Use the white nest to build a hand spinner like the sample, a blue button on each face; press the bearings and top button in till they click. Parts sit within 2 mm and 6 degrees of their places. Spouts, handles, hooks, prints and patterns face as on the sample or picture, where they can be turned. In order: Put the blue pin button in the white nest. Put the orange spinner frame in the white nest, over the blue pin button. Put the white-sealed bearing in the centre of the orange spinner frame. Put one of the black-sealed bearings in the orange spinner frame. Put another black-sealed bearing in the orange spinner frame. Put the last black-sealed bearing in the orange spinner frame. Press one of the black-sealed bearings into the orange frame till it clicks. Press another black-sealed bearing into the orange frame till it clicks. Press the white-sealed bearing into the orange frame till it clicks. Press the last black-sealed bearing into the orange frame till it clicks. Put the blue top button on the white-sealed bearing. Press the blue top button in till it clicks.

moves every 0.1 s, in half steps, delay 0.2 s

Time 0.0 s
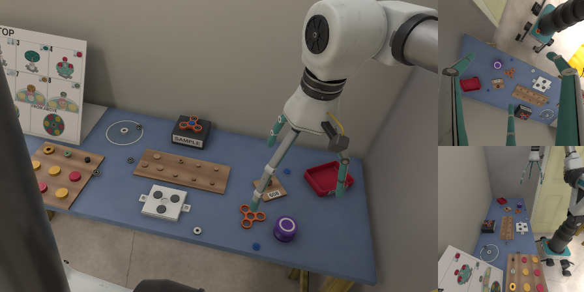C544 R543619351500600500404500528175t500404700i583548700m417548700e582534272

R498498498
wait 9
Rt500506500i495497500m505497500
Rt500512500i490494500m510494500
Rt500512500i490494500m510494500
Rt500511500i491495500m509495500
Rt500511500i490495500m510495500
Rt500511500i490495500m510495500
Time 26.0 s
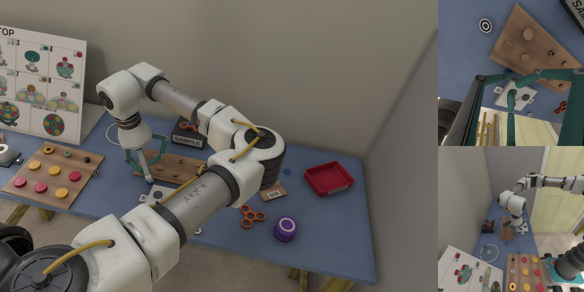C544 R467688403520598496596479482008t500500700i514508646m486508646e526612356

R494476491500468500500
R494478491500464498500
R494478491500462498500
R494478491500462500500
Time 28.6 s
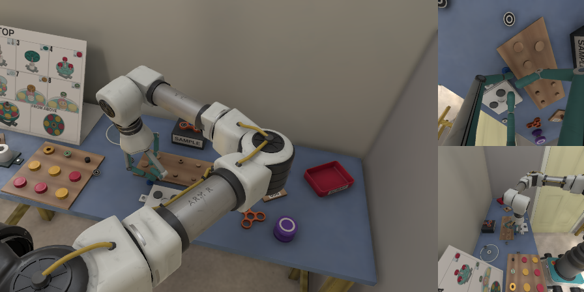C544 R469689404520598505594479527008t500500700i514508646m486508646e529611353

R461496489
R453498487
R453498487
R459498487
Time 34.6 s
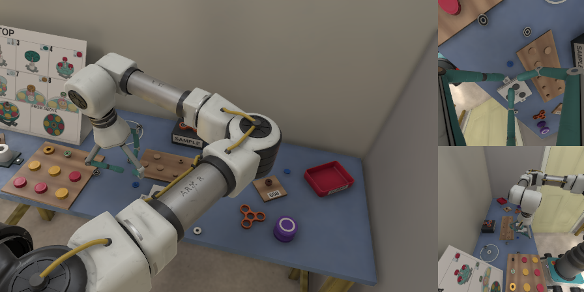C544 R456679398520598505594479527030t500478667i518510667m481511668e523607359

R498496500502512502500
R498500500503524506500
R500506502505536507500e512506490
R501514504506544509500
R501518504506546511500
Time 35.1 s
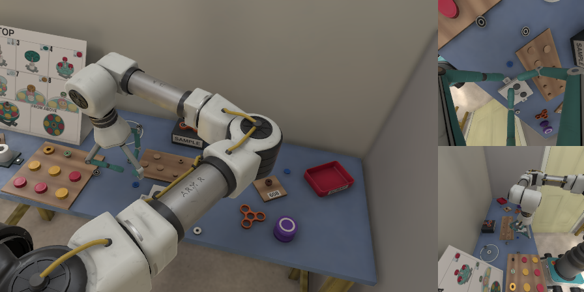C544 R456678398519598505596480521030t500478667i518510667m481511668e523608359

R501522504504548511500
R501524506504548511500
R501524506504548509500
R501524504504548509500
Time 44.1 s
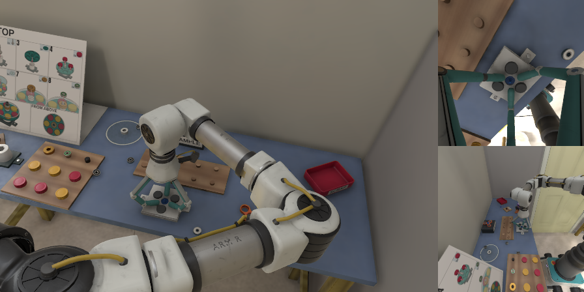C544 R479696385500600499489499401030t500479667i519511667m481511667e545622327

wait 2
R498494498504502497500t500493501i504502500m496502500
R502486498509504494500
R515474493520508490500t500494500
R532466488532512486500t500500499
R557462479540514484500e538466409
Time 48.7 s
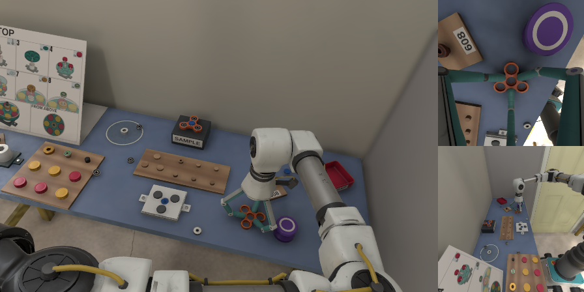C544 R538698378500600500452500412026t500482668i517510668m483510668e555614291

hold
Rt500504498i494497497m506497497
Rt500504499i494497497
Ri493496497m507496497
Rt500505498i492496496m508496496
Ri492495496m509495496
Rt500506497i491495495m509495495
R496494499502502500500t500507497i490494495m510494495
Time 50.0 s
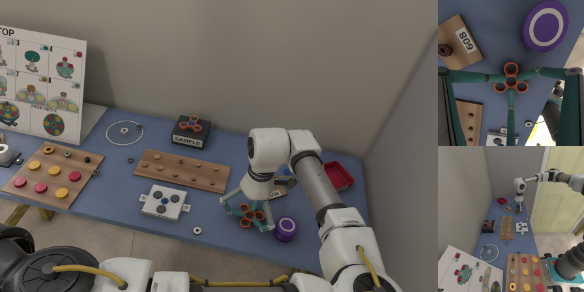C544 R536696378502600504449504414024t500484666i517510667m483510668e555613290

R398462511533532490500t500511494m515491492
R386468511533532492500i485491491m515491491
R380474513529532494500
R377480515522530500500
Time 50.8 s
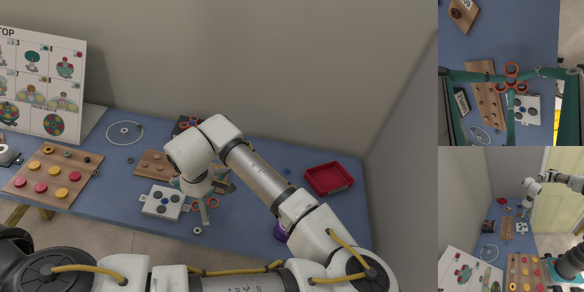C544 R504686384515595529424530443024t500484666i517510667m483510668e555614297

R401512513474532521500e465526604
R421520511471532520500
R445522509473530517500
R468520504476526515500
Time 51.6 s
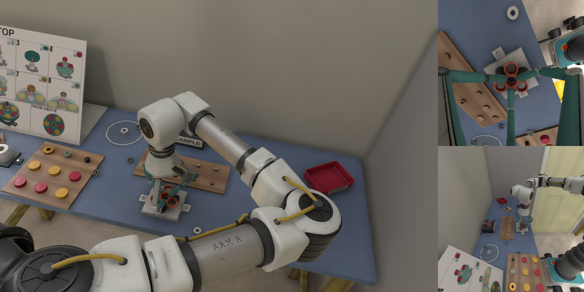C544 R479691386500600500405500468024t500484666i517510667m483510668e546621327

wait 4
R498504498502502498500
R496508499
R496512499
R496510499
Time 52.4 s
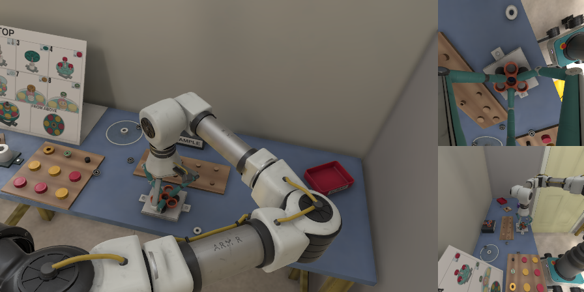C544 R479692386500600500405500469024t500484666i517510667m483510668e546621327

hold
R498504498
hold
hold
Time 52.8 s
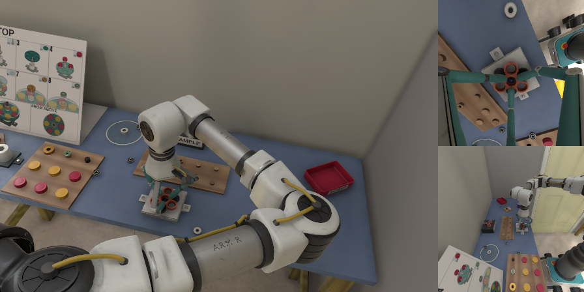C544 R479694386500600500405501469024t500484666i517510667m483510667e545622327

hold
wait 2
Rt500506497i492495496m508495496
Rt500500499i499500500m501500500
Rt500499500i501500500m499500500
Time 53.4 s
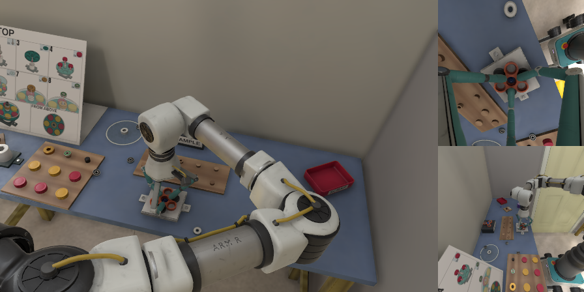C544 R479694386500600500405501469024t500484666i517510667m483510668e545622327

Rt500498500i502501500m498501500
Rt500497501
Rt500495501i504502500m496502500
Rt500494501
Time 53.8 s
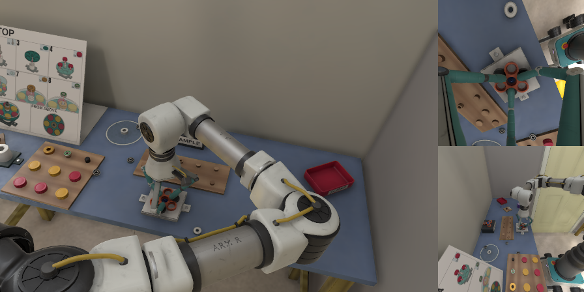C544 R479694386501600500405501469028t500482666i519511668m481511668e545622327

Rm498501500
Rt500497501
hold
hold
hold
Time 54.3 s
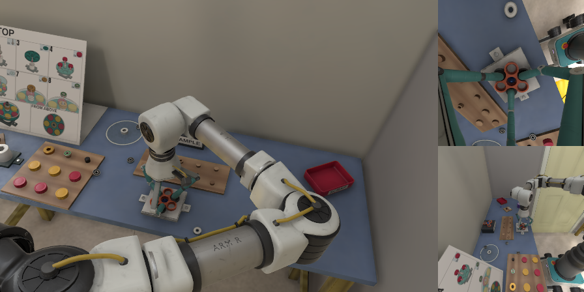C544 R479694386500600500405501469037t500476668i522512668m479513668e545622327

R497492496504500499500t500501499i499500499m501499499
R500484492507502497500t500505497i494497497m506496497
R512472479519504492500t500502500i498499500m502499500
R526466465528504489500t500503499i496498499m504498499
R544464443532506488500t500509497i491494496m510495496
R559466424532506488500t500500501i501500501m499500501
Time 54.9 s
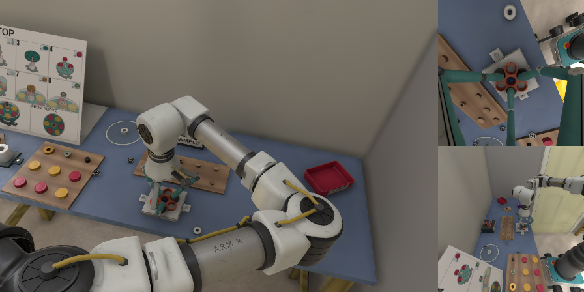C544 R480692385502600505405504470029t500479666i518510666m482510666e547621325

R569476416524506489500
R571486413517506493500
R565500425507506495500
R554512443501506496500
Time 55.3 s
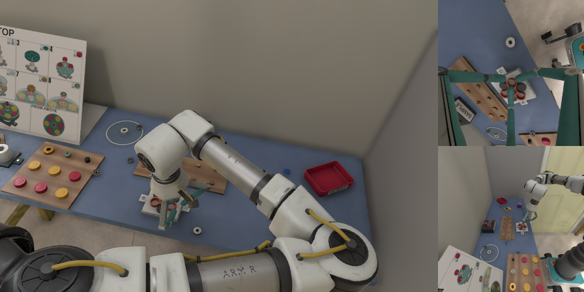C544 R490687375510597523404515475026t500480667i517509666m484509667e553616305

R536518465497506496500
R519518484
R507510495
hold
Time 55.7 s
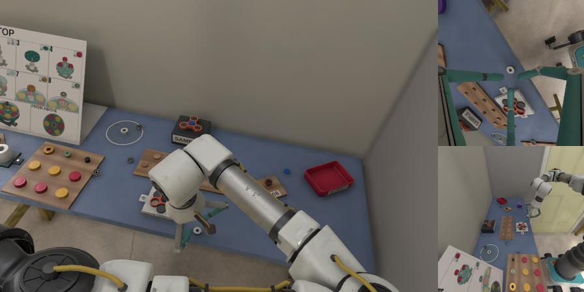C544 R501689364513596525404518479030t500479667i519510667m481510668e555613285

R498500498
hold
hold
R501520508487500507500
R507542515472500515500
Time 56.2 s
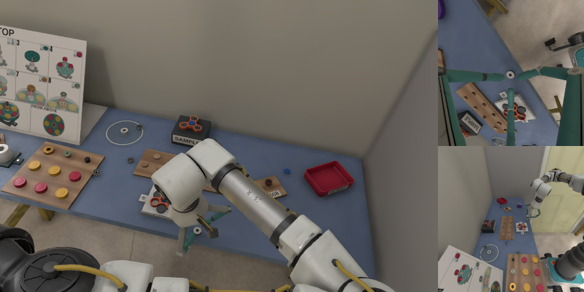C544 R502690364513596525404519480030t500479667i519510667m481510668e555613285

R507546517461500522500e498516541
R504532511461500522500e496512544
R499516504472500515500
R498508500
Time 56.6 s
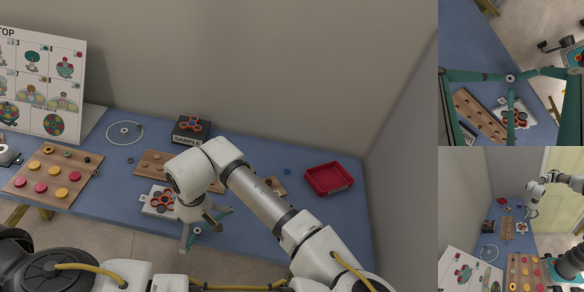C544 R502695365507599512403509478030t500479667i519511667m481510668e555615290

R498504498
hold
hold
hold
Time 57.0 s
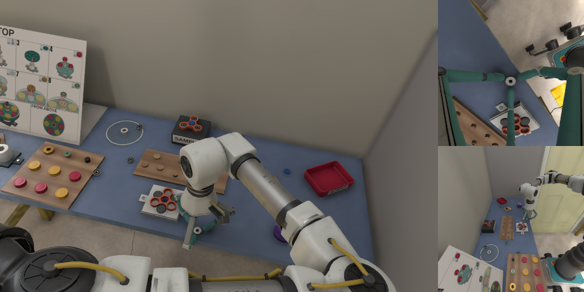C544 R502698365500600500403500477030t500479667i519511667m481510668e555616294

Rt500505500i496498500m505498500
hold
Rt500505500i496498500m505498500
Rt500505500i496498500m504497500
Rt500505500i496498500m504497500
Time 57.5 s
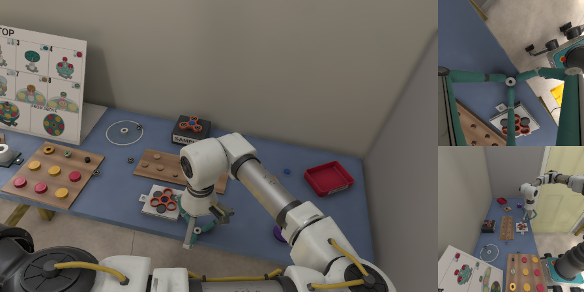C544 R502698365500600500403500477022t500483667i516509667m485509668e555616294

Rt500501500i496498500m500499500
Rt500501500i499500500m501499500
Rt500505497i495497497m506496496
hold
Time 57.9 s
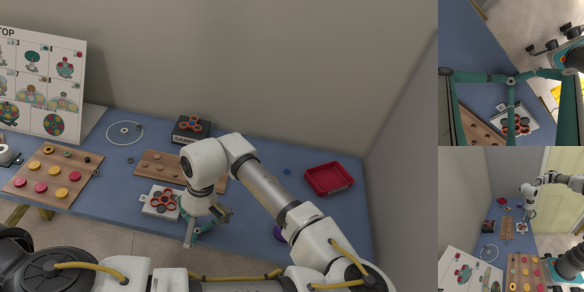C544 R502698365500600500403500477017t500486668i512507668m487508668e555616294

hold
R496492501502502500500i495497497
R491484504506502497500t500504498i494497497m507496497
R478470514513500495500t500505497i493496496m508496496
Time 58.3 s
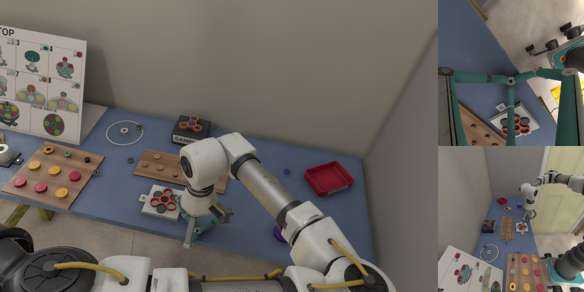C544 R502698365500600500403500477014t500488666i512507667m487507667e555616294

R464460525519500492500t500506497
R443456543523500492500i492495495m509495495
R424456561521500492500t500507496i491495495m510494495
R412464574511500496500
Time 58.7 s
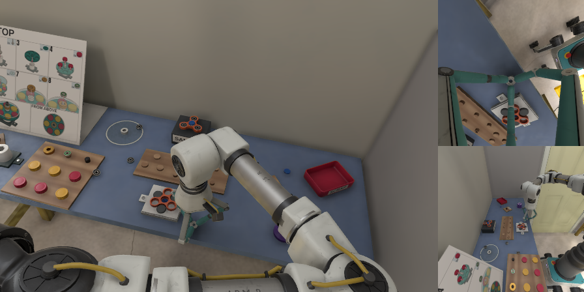C544 R499693368503600508402505478014t500488667i512507667m488507667e555616295

R411476576500500500500t500508496i489494494m511494494e467512626
R423492566487500505500t500509495i489494493m512493493
R440506550479500508500
R461512532479500508500
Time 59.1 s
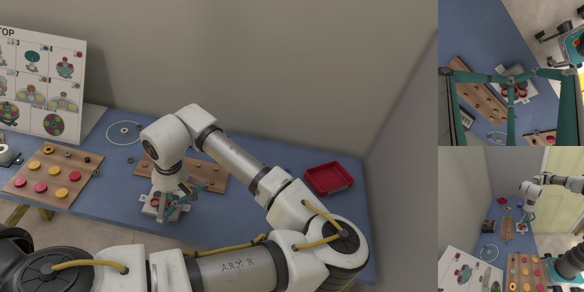C544 R483688382504599512403507478014t500488667i512507667m488507668e549618319

R481512516483500507500
R491508504
hold
R498500498498500500500
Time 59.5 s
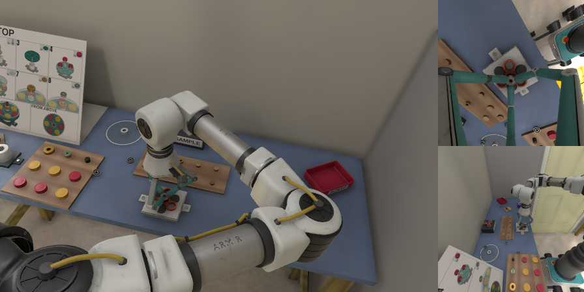C544 R479690386500600501402500478014t500488667i512507667m488507668e545620327

hold
hold
hold
hold
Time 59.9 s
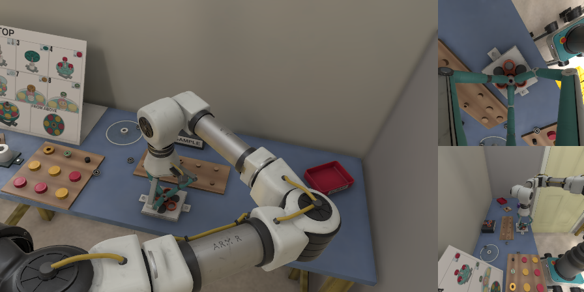C544 R478691385500600500402500478014t500488667i512507667m488507668e545621327

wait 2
R500502498503500495500
R500504498505500493500
R500506498505500493500
R498506498
R498506500
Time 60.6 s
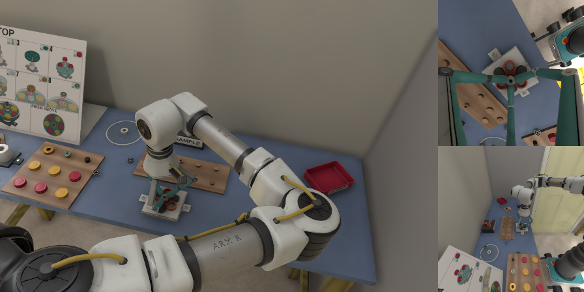C544 R479692385503600502402503478014t500488667i512507667m488507668e545621328

R498506498
Ri488493493m513493492
hold
hold
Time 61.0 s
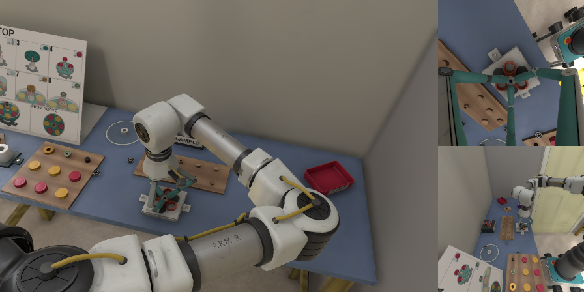C544 R479693386503600502402504478014t500488666i512507667m488507668e545621328

Rt500510495m514492492
Rt500509495m513493492
hold
hold
Rt500505497i494496497m507496496
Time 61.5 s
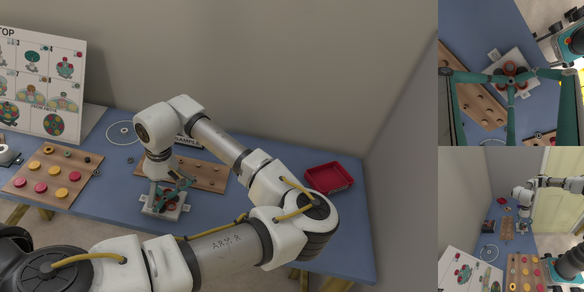C544 R479693386503600502402504478014t500488666i512507667m488507667e545621328

Rt500500501i499500500m501500500
Rt500499500i501500500m499500500
Rt500498500i502501500m498501500
Rt500497500i503502500m498501500
Rt500494500i505503500m495503500
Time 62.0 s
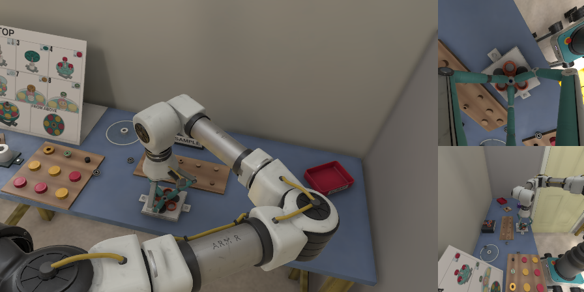C544 R479693386503600502402504478015t500488667i512507667m487507668e545621328

Rt500493501i505503500m495503500
hold
hold
Rt500499500
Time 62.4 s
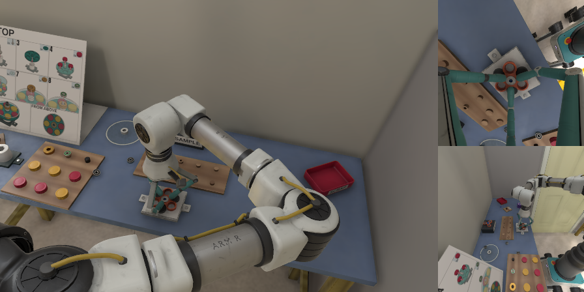C544 R479693385503600502402504478026t500481667i517510667m483510668e545621328

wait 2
R496490501504496499500
R493482503510494500500
R481472516520486500500
R465466529531482500500
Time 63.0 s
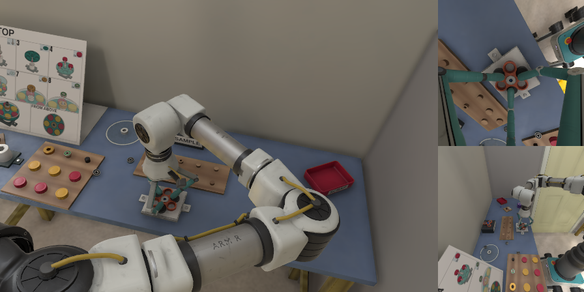C544 R479692386503600503403504477031t500479667i519511667m481511668e545621328

R444466549536476497500
R427468567540476496500
R416474581538474495500e469498561
R409482591532476496500e460502571
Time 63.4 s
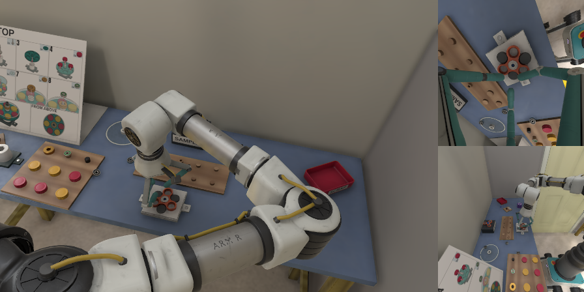C544 R473687393503598521406509468031t500479667i519511667m481511668e545620328

R410494592524476496500e449506577
R413504590516476497500e445510574
R427512579509476496500
R445518563507476497500
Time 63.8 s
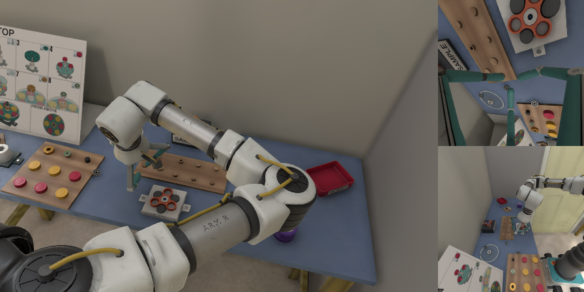C544 R458685409501593538412518457031t500479667i519511667m481511668e538620341

R465520543507478497500
R480518524506482497500
R492512512
hold
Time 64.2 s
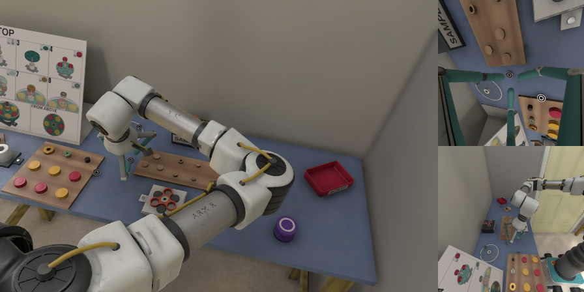C544 R449688420497591541419522446031t500479667i519511667m481511668e530622350

hold
hold
hold
R496510509485500499500
R494524520469500496500
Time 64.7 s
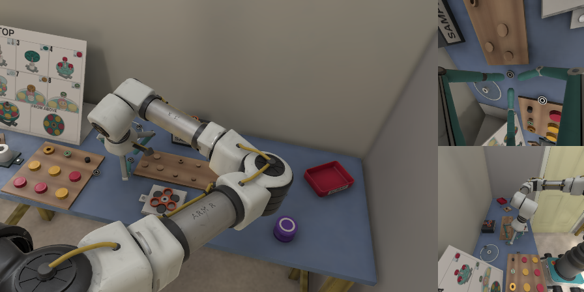C544 R449689421497591542420523444031t500479667i519511667m481511668e530623350

R493532526456500496500
R492532524453500497500
R495524515451500497500
R498518509455500496500
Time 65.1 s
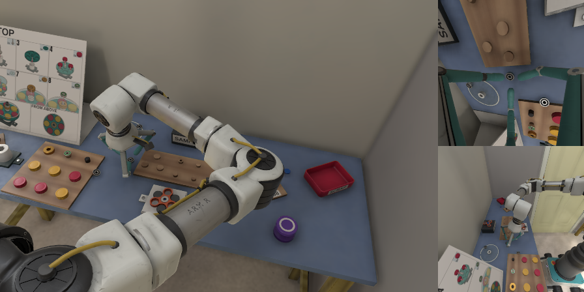C544 R448693423498596529421516441031t500479667i519511667m481511668e525623355

R498514502467500496500
R498508498
R497504496
hold
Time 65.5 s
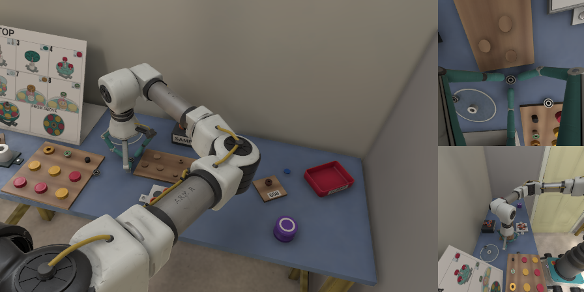C544 R448698423500600501421500439031t500479667i519511667m481511668e514624363

hold
hold
Rt500503500i498499500m503499500
Rt500505500i496497500m505498500
Rt500505500m505497500
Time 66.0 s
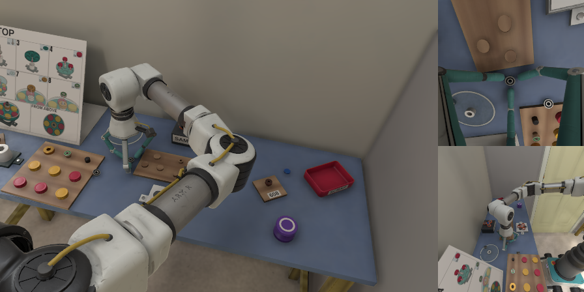C544 R448698423500600500421500439031t500479667i519511667m481511668e514625364

Rt500505500i496498500m504497500
Rt500505500i496498500m504497500
Rt500505500i496498500m505497500
Rt500499500i499500500m500500499
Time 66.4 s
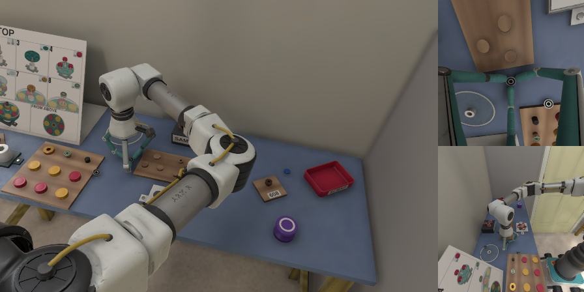C544 R448698423500600500421500439017t500486668i514508667m487507668e514625364

Rt500504497i495497497m505497496
hold
Rm506497498
hold
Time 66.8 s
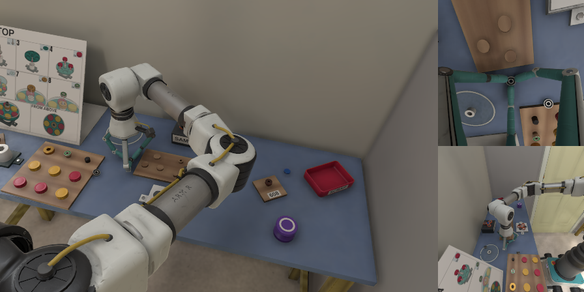C544 R448698423500600500421500439015t500487667i513507667m488507667e514625364

Rt500504499i494497497m506497497
Rm507496497
Rt500505498i493496496m508496496
Rt500506497i492496496m508495496
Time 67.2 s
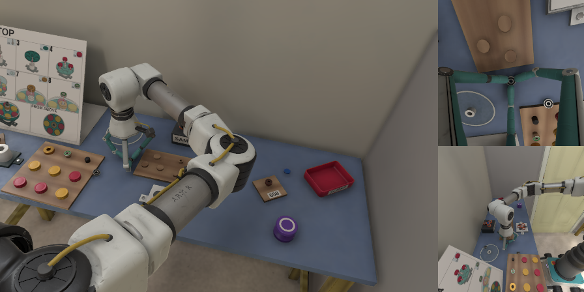C544 R448698423500600500421500439015t500488666i513507667m488507667e514625364

R500496498502500500500i491495495m509495495
R499490496508500500500t500507497i490495495m510494495
R506480491518500499500t500508496i490494494m511494494
R516468479530500498500t500508495i489494494m512494493
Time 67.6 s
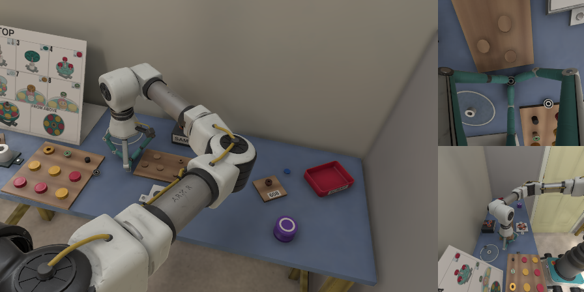C544 R448698423500600500421500439014t500488666i513507667m488507667e514625364

R534462463540500498500
R551460446544500498500t500510494i488493493m513493492
R562462431544500498500t500509495
R569466424538500499500
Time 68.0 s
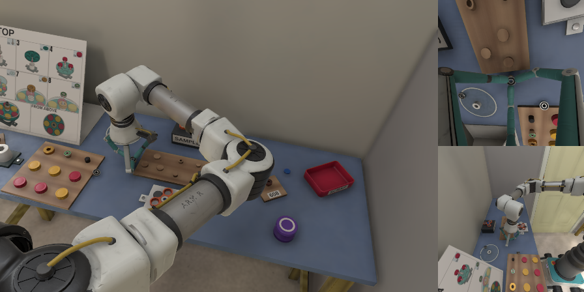C544 R452693420501598518421512440014t500488666i513508667m488507667e522623358

R573472421526500499500e590480383
R575478421508500500500
R575486423486500501500
R572494427470500502500
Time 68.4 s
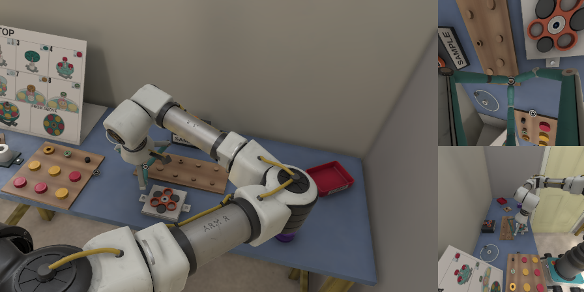C544 R466687408502592539421525444014t500488666i513508667m488507667e542619335

R561502437458500502500
R550512450453500501500
R532518465453500501500
R517516481460500502500
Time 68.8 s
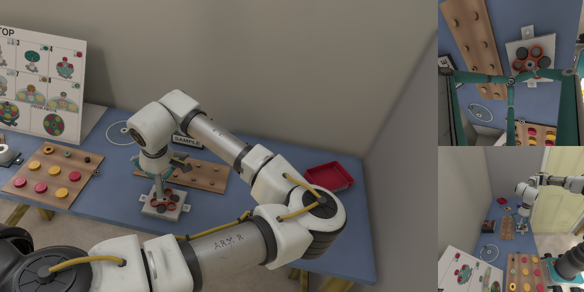C544 R477687396501597523421515441014t500488666i513508667m488507667e546617327

R505510493472500501500
R500504498
R498500498494500499500
hold
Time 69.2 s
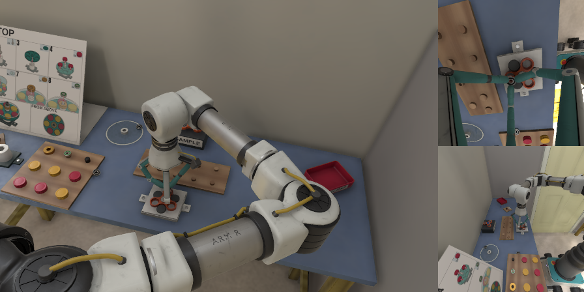C544 R480690392500600502421501439014t500488666i513508667m488507667e545618329

R498498498
hold
hold
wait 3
R500502500504500499500
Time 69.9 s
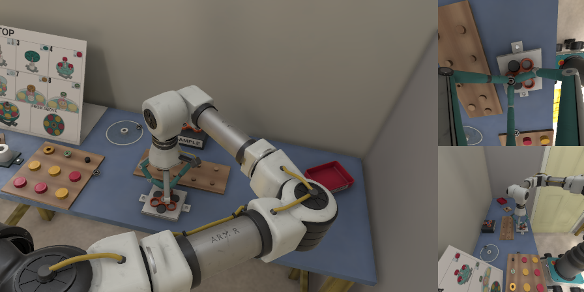C544 R480691392500600500421500439014t500488666i513508667m488507667e544618331

R500506500506500499500
R500508500506500499500
R498508500
R498506500
R498506498
